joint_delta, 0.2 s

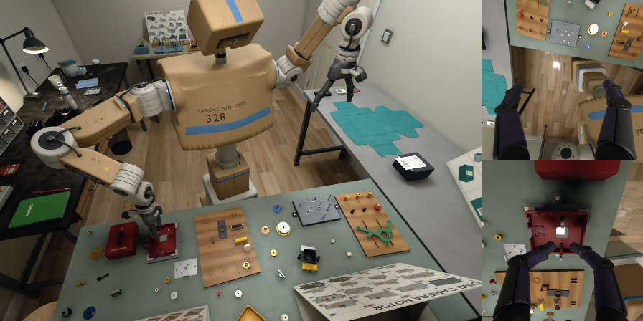R joints 93 65 -118 123 -67 -13 -23, 272 -382 88, 0 0 -100, -98 22 0, 21, tips 0 -19 146, 0 18 146. L joints 165 28 -129 106 -84 61 -123, 297 280 478, 0 0 -100, 0 -100 0, 126, tips 0 75 146, 0 -74 147. Torso joints 587. Base. Camera 791 -257 888, -65 27 -71, 40 92 -1

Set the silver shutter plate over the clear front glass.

R527504513516467526517501i500501501 L499500500499500500500500 B500500500
